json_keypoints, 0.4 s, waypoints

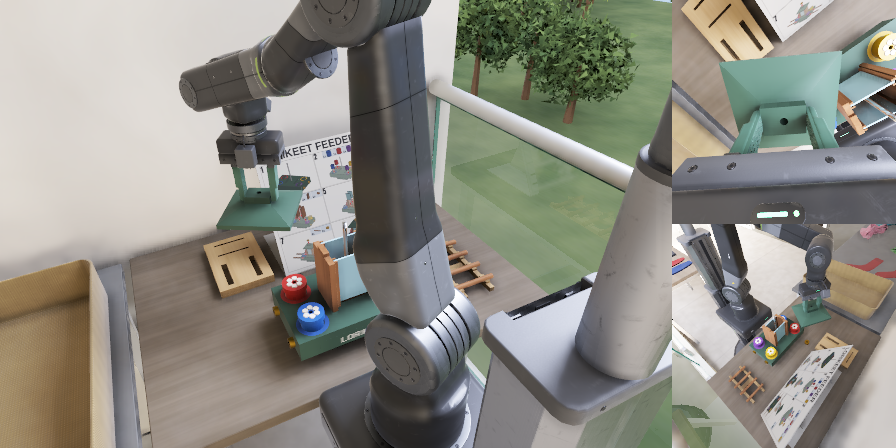R 468 105 291, 1 1 -100, -51 -86 -1, 50. Base. Camera -294 258 738, 76 -31 -57, -41 -91 -6
{"arm": {"points": [467.2, 104.3, 411.0, 486.2, 134.8, 291.4, 450.4, 75.2, 290.7]}, "base": [0.0, 0.0, 0.000]}

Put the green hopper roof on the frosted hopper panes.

{"arm": {"points": [407.9, 44.0, 441.0, 415.5, 73.2, 321.1, 400.8, 15.5, 320.9]}, "base": [0.6, 0.3, 0.001]}
